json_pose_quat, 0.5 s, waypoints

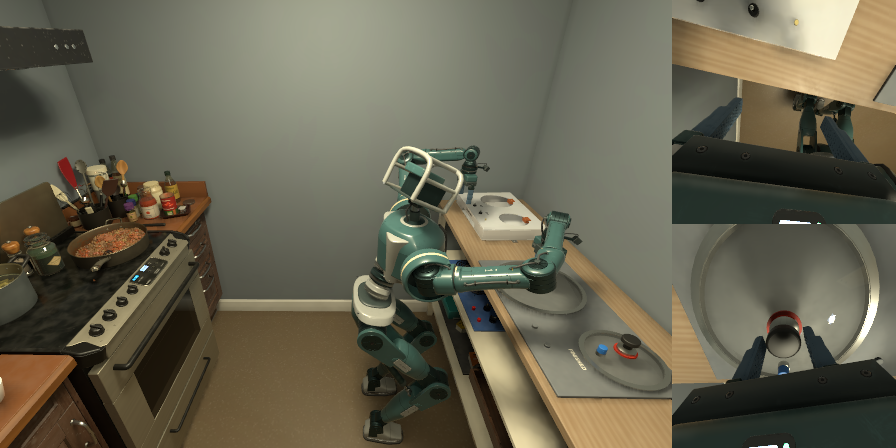R 500 -78 89, 0 1 -100, 19 -98 -1, 53. L 334 374 191, 0 0 -100, 0 -100 0, 110. Base. Camera -205 -1143 857, -5 88 -47, 100 4 -2
{"right": {"position": [0.500, -0.078, 0.089], "rotation": [0.006, -0.995, -0.096, -0.001], "gripper": 0.053}, "left": {"position": [0.334, 0.374, 0.191], "rotation": [0.000, 1.000, 0.000, 0.000], "gripper": 0.110}, "base": [0.000, 0.000, 0.000]}

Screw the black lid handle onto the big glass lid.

{"right": {"position": [0.500, -0.078, 0.088], "rotation": [0.005, -0.990, -0.144, -0.001], "gripper": 0.033}}
